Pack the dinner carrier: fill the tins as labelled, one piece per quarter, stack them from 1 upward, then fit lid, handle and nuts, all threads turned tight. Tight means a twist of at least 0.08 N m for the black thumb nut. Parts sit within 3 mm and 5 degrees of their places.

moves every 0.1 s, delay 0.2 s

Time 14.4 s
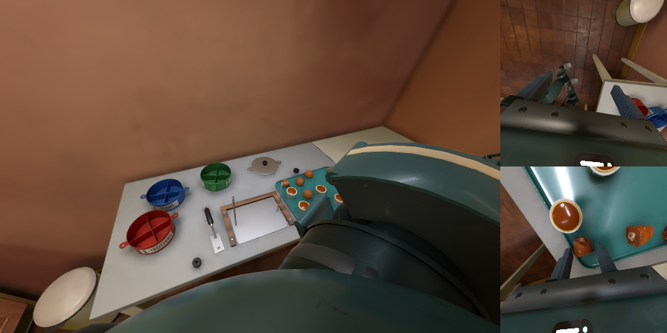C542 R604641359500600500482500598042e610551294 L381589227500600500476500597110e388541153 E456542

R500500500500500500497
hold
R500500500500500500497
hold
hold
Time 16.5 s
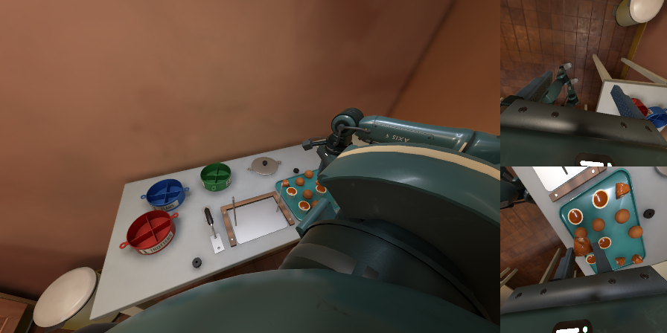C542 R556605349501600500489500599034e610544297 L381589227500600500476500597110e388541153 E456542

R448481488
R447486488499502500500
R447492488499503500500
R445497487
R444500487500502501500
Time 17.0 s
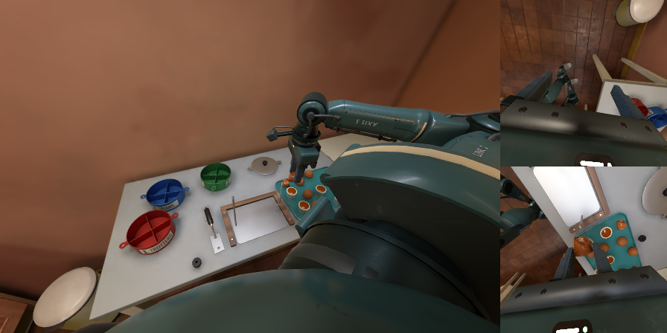C542 R531596343501600500493500600034e603544313 L381589227500600500476500597110e388541153 E456542

R445500487500503501500
R446500488500503500500
R445500488499502500500
R444500488499502501500e442495531 Le501500500
R445500487500503501500e440494524
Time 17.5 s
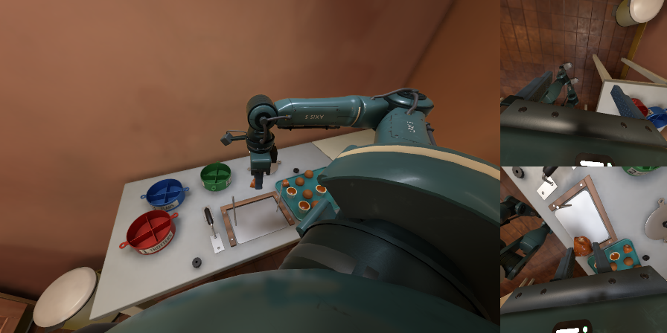C542 R501596336501600500497500600034e579542337 L381589227500600500476500597110e388541153 E456542

R445502487e438495519
R446507488500502500500
R447514489500502501500
R449521488500502501500
R451526489500502501500
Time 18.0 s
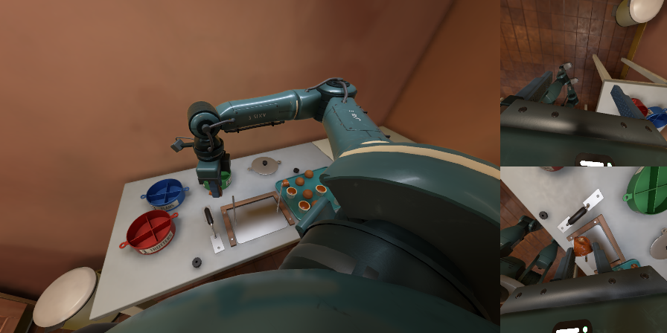C542 R472597329501600499502501600034e547540350 L381589227500600500476500597110e388542153 E456542

R453530490500502500500
R454532491500502500500
R453532490500502501500
R453531490501502501500
R455530491501502501500
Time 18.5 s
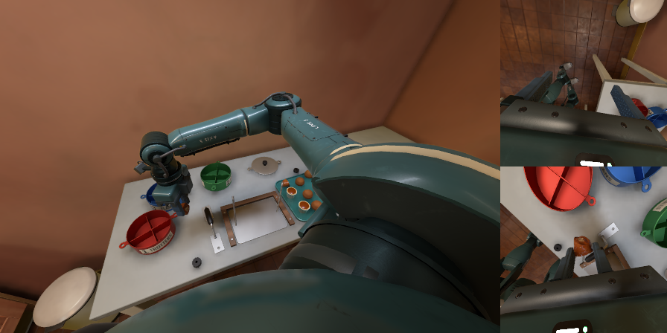C542 R446612323501600499506501600034e518547348 L381589227500600500476500597110e388542153 E456542

R463525493500502501500
R473518495
R486510498
hold
R500500501
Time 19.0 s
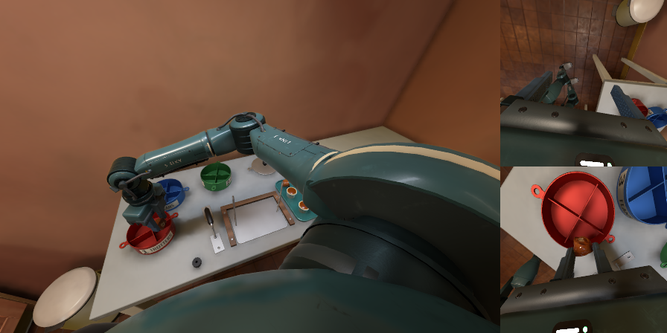C542 R426625318501600499509501600034e498555339 L381589227500600500476500597110e388542153 E456542

hold
R500501500
R499507501501501500500
R499515502
R499521501
R500523500
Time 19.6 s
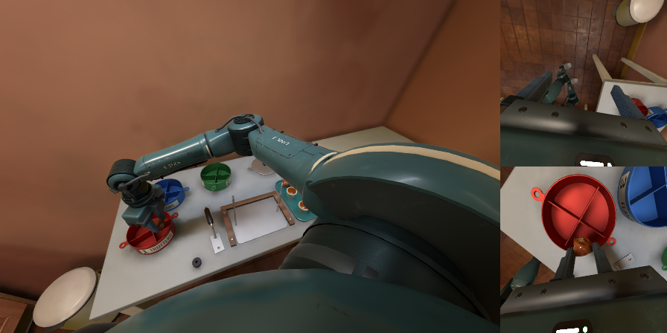C542 R426626319500600500510500600034e497557339 L381589227500600500476500597110e388542153 E456542

R500521500
R500517500
R500513500
R500510500500500500503
R500506500
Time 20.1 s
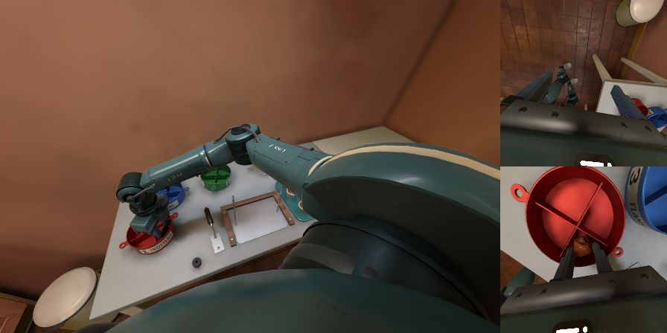C542 R426637319500600500510500600034e496562336 L381589227500600500476500597110e388542153 E456542

hold
hold
hold
R500493500
R500485500
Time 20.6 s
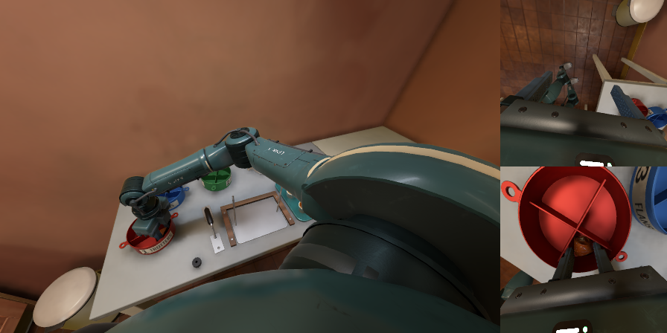C542 R426640319500600500510500600037e495564336 L381589227500600500476500597110e388542153 E456542

R500476500e501484505
R502470501500500500506
R513469507500498500500
R527474514500497500500
R539480521500496500500
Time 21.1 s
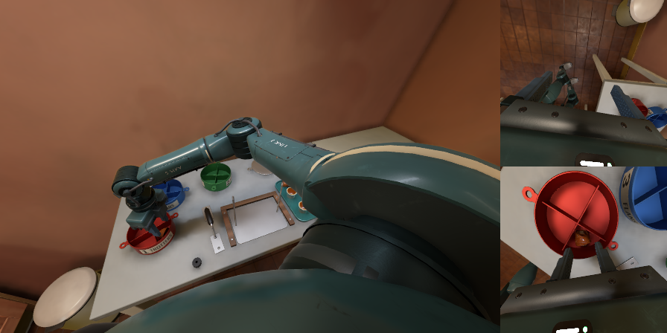C542 R427629319500600500509500600043e496558338 L381589227500600500476500597110e388542153 E456542

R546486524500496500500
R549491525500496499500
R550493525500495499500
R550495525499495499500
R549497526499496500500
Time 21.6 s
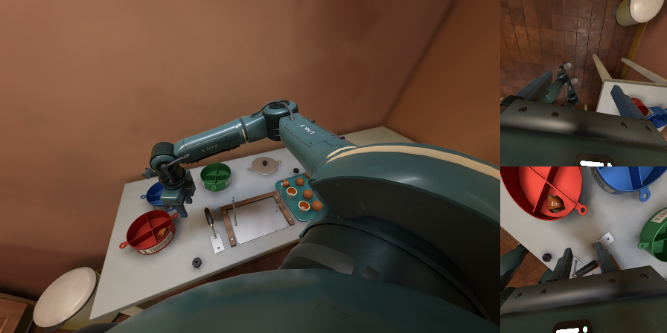C542 R449621331500600501502499600043e518551348 L381589227500600500476500597110e388542153 E456542

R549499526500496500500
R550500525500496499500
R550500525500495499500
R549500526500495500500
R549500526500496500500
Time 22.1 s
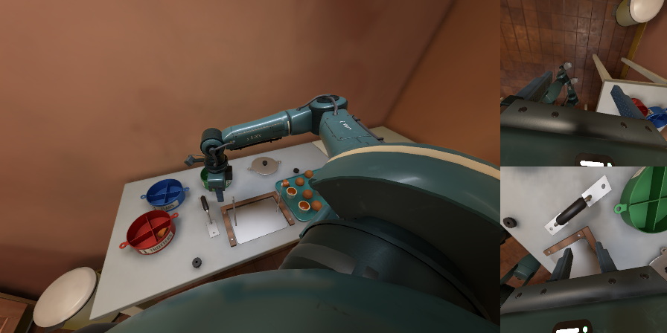C542 R476619345500600500494500600043e547549350 L381589227500600500476500597110e388542153 E456542

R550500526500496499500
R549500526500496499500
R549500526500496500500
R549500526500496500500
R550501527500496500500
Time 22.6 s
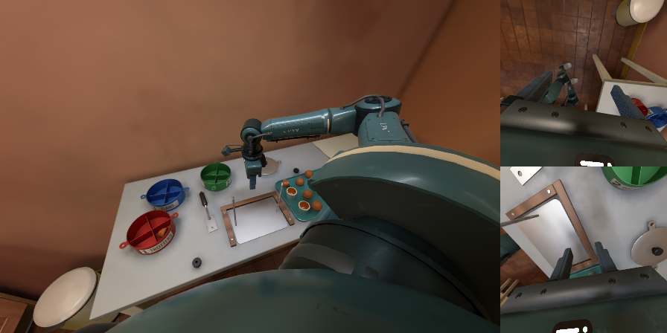C542 R503619359500600500486500599043e571547342 L381589227500600500476500597110e388542153 E456542

R549506526500495499500
R548512525501495499500
R543522523501495500500
R537531520500496500500
R525533513500497500500
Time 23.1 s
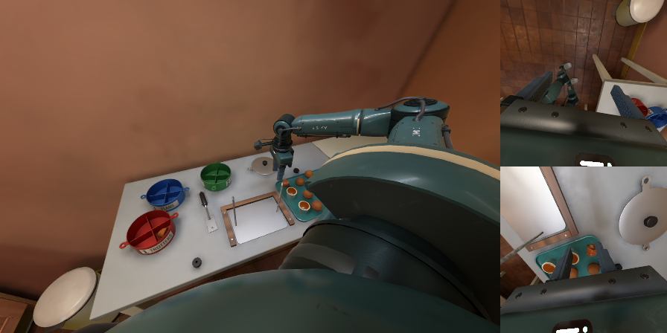C542 R529623373500600500477500597043e586545332 L381589227500600500476500597110e388542153 E456542

R512528506500498500500
R504515502
hold
hold
hold
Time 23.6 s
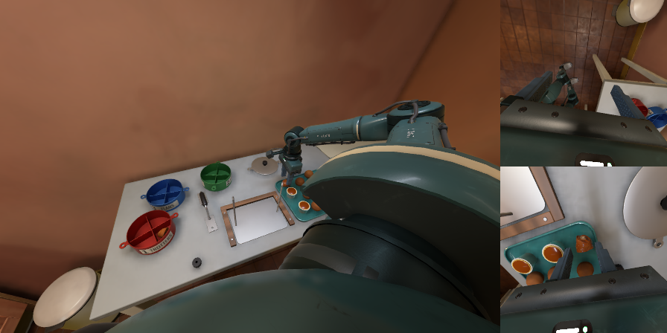C542 R538636378500600499474501596043e586546332 L381589227500600500476500597110e388542153 E456542

R500500500
R500504500
R499510501501501499500
R499513501
R500512501500501499500
R500509500
R500505499
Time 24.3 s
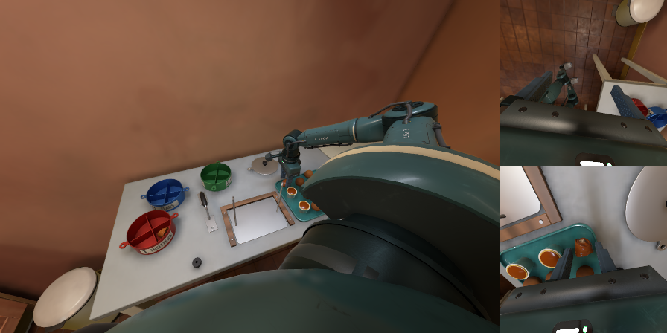C542 R538640378501600500475500597043e585547333 L381589227500600500476500597110e388542153 E456542

hold
hold
R500499500500500500497
R500499500500500500496
hold
R500500501500500500497
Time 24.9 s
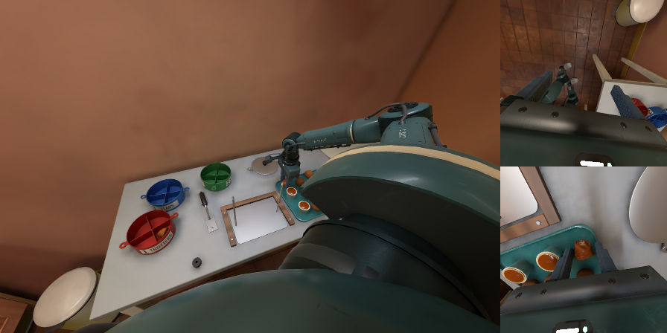C542 R538642378501600500475500597039e584547334 L381589227500600500476500597110e388542153 E456542

hold
R500500500500500500497
hold
hold
hold
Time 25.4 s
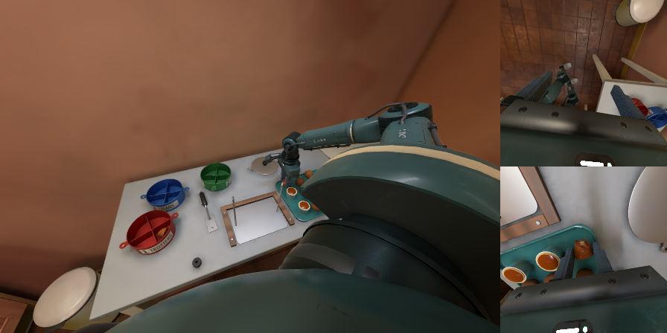C542 R538642378501600500475500597034e584547334 L381589227500600500476500597110e388542153 E456542

hold
R500486500
R498471499
R488463495500502500500
R477463491500503500500
R465468486500503500500
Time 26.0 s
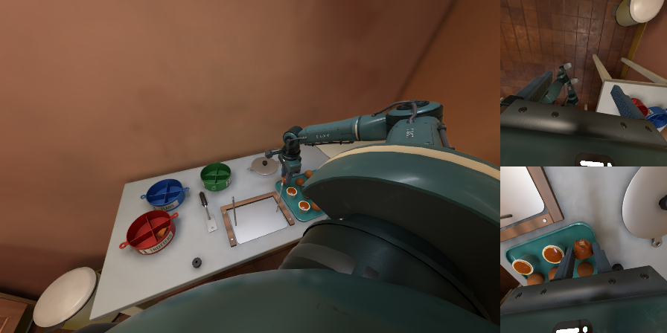C542 R537633378501600500475500597033e586546332 L381589227500600500476500597110e388542153 E456542

R456474481500504500500
R450484479500504500500
R449493478499504500500
R448498478499503501500
R448498478500503501500e467505519
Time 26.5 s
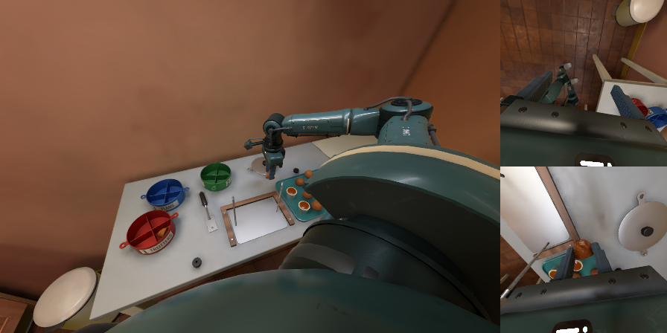C542 R516620369501600500482500598033e582546336 L381589227500600500476500597110e388542153 E456542

R448498477500504500500e462504519
R448498478500504500500e458504518
R448499478500504500500
R449499478500504500500
R448499478500504501500
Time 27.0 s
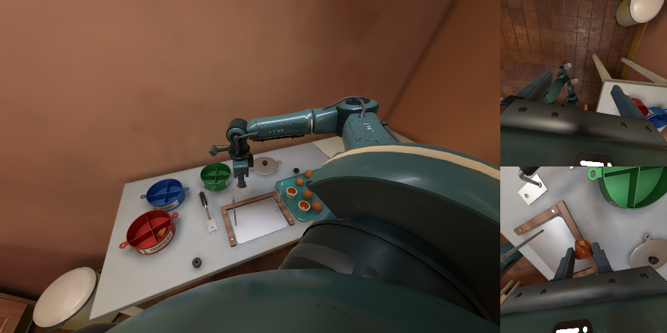C542 R487619357501600500489500599033e562549346 L381589227500600500476500597110e388541153 E456542

R448499478500504501500
R448499478500503501500
R448500478500503501500
R448501478500504500500
R448501478500504500500
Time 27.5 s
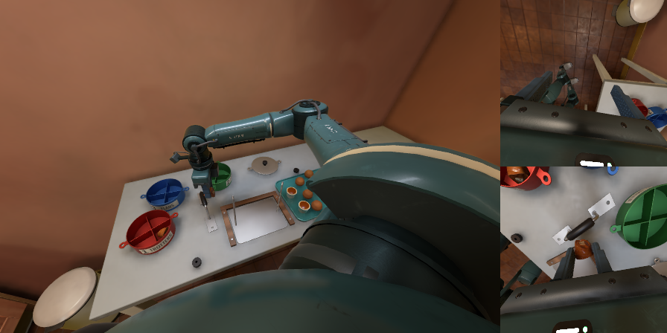C542 R459618345501600500496500600033e536552350 L381589227500600500476500597110e388542153 E456542

R448502478500504501500
R448505478500504501500
R449507479500503501500
R448509478500503501500
R448509479501504501500
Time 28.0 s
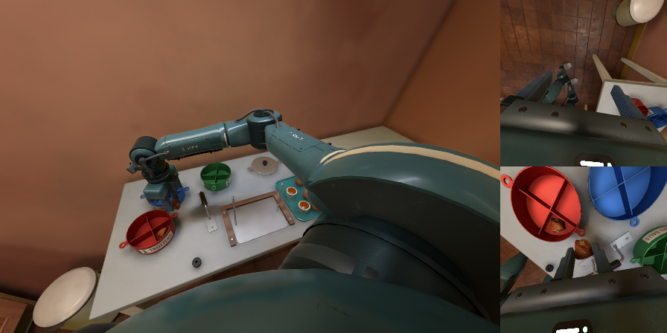C542 R431620333501600500503500600033e508556344 L381589227500600500476500597110e388542153 E456542

R450509479501504500500
R459508483
R470506488500502501500
R484503495
hold
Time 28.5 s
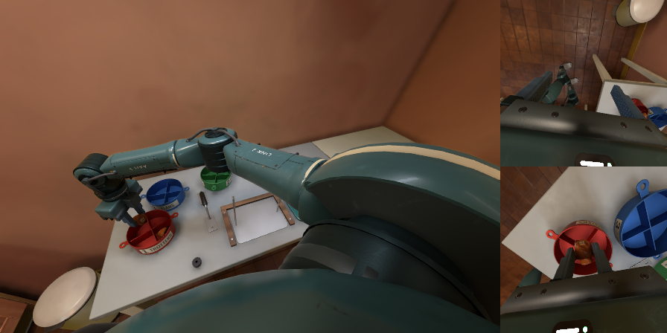C542 R407625322501600500509500600033e482559326 L381589227500600500476500597110e388542153 E456542

hold
hold
R502507500
R504515499500499500500
R504522499
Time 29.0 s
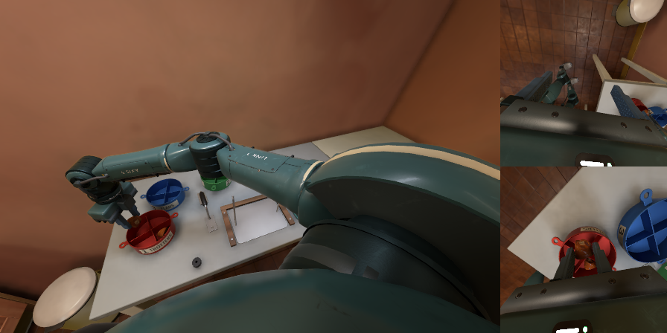C542 R404625321500600500510500600033e478559322 L381589227500600500476500597110e388542153 E456542

R501523500
R500521500
R500518500
R500514500
R500510500500500500503
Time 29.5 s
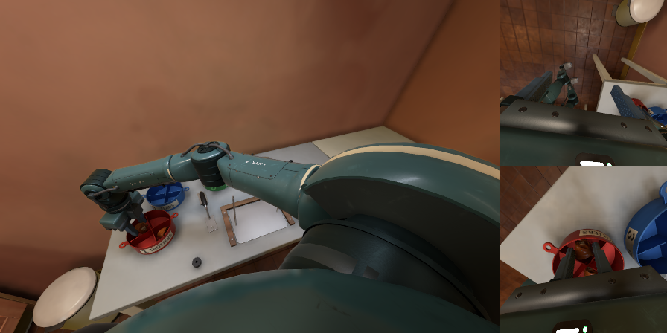C542 R405636321500600500509500600033e479564321 L381589227500600500476500597110e388542153 E456542

R500505500
R500502500
hold
hold
hold
hold
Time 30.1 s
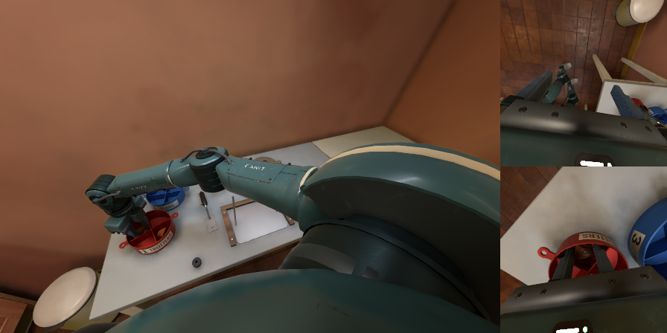C542 R405640321500600500509500600036e478566319 L381589227500600500476500597110e388542153 E456542

R500493500
R500484500
R500475500
R502470501500501500506
R515471506500502499500
R531476512500504499500
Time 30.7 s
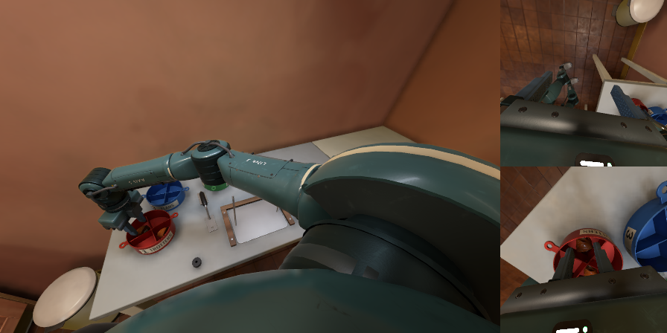C542 R405632320500600500509500600036e479563321 L381589227500600500476500597110e388542153 E456542

R543484518499505500500
R550491520499505500500
R553494521499505500500
R553494521500504499500
R553494522500504499500e552490522
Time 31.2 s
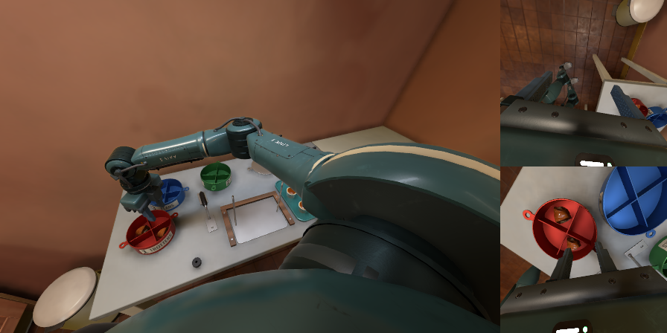C542 R425623329500600500517500599042e496558337 L381589227500600500476500597110e388542153 E456542

R554495522499505499500
R554496521499505500500
R554497521500505500500
R553498521500505499500
R552499521499505499500
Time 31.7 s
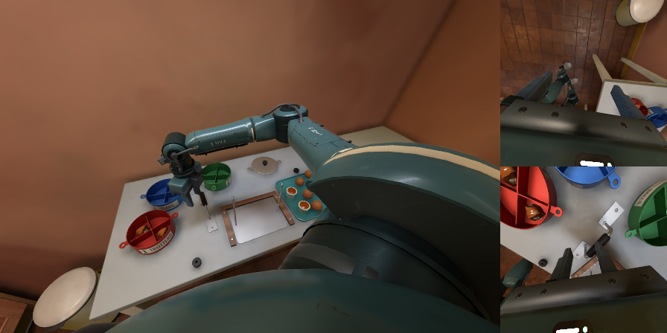C542 R453620340500600500525500597042e524554349 L381589227500600500476500597110e388542153 E456542

R552499522499505499500
R553500522500505499500
R553500522500505500500
R552500521500505500500
R552500521500505500500
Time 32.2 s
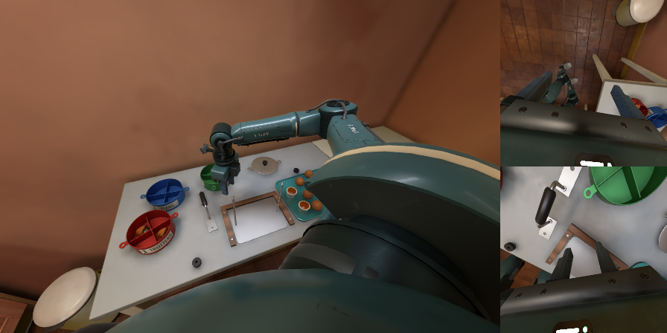C542 R482619352500600500534500594042e553551348 L381589227500600500476500597110e388542153 E456542

R553500522500505499500
R553500523500504499500
R552500522500504500500
R553501522500505500500
R553502522501505499500
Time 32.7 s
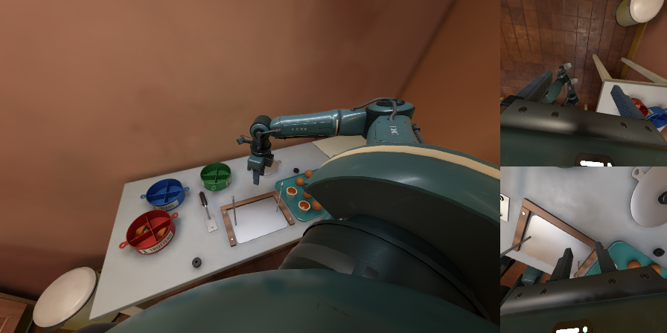C542 R510619364500600499542500591042e576547339 L381589227500600500476500597110e388542153 E456542

R552503522500505499500
R552505522500505500500
R552507522500505500500
R553509521501505499500
R552509521501505499500
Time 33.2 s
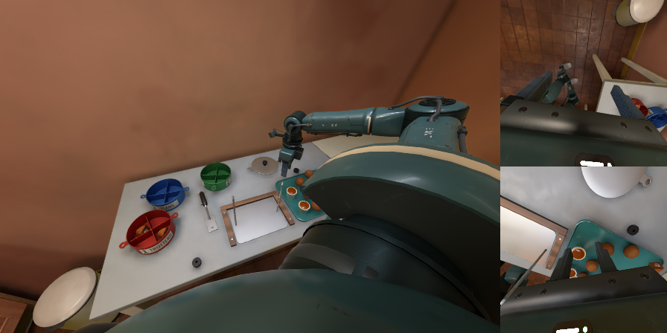C542 R538621376500600499550500586042e590543329 L381589227500600500476500597110e388542153 E456542

R552510522500505500500
R552510522500505500500
R552510522500505499500
R553509522500505499500
R552509521501504500500
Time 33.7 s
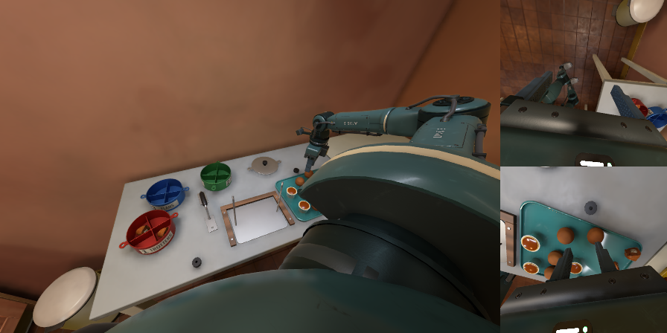C542 R566626387500600499558500581042e594541324 L381589227500600500476500597110e388542153 E456542

R552509521501504500500
R550511520500505499500
R536515515500504499500
R521519509500503499500
R509513504
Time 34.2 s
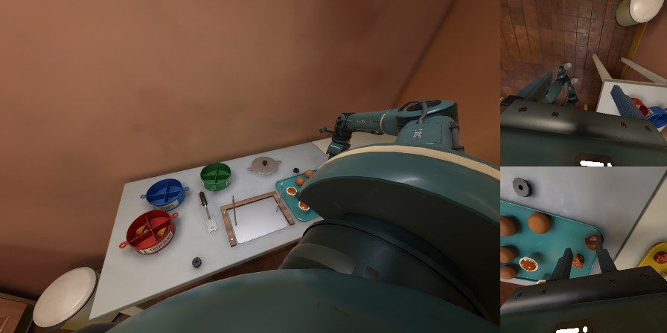C542 R593631398500600499565501576042e589545329 L381589227500600500476500597110e388542153 E456542

hold
hold
hold
R499506501501499500500
R498511501501498500500
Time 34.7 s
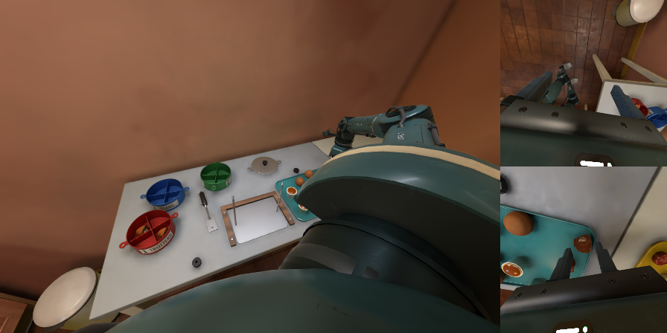C542 R597636400500600499566500575042e585549333 L381589227500600500476500597110e388542153 E456542

R499513500
R500511500
hold
R500502500
hold
